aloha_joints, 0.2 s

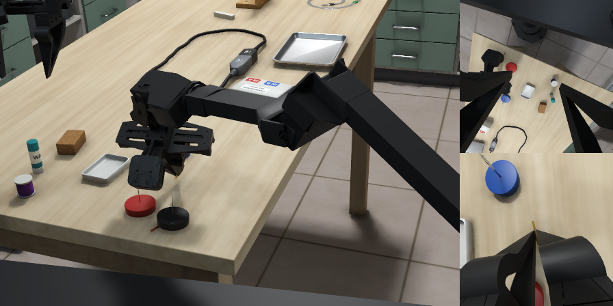R joints 58 61 38 -21 69 -116, 456 32 825, 41 2 -91, 0 -100 -2, 2. L joints 49 4 83 3 93 49, 301 175 1068, -3 -3 -100, 0 100 -3, 66. Camera -465 -301 1393, 85 22 -48, 22 -97 -5
[0.859, 0.071, 1.446, 0.050, 1.622, 0.861, 1.00, 1.009, 1.061, 0.656, -0.367, 1.197, -2.027, 0.03]

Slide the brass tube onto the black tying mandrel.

[0.859, 0.071, 1.446, 0.050, 1.622, 0.861, 1.00, 0.969, 1.009, 0.621, -0.169, 1.311, -2.060, 0.00]
